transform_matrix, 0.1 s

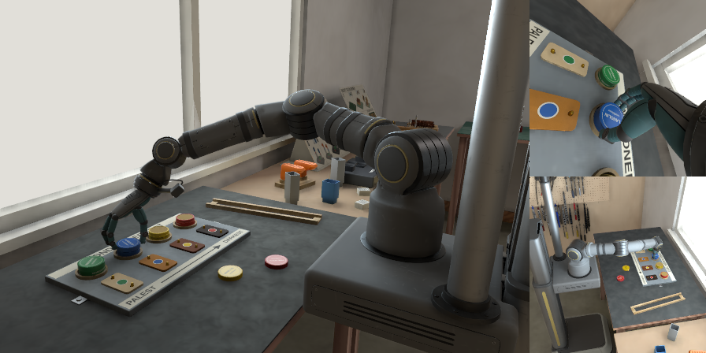R 613 145 43, 0 0 -100, 52 85 0, 47, tips 13 9 105, 17 68 105, 3 69 105. Base. Camera -66 758 453, 46 -84 -28, -87 -49 2
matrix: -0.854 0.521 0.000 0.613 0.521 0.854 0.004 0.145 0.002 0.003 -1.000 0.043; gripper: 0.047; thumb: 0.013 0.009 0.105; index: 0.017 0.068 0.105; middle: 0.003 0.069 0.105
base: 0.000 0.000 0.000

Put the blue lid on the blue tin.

matrix: -0.854 0.521 0.000 0.613 0.521 0.854 0.003 0.145 0.001 0.003 -1.000 0.042; gripper: 0.032; thumb: 0.013 0.016 0.104; index: 0.017 0.064 0.105; middle: 0.003 0.067 0.105
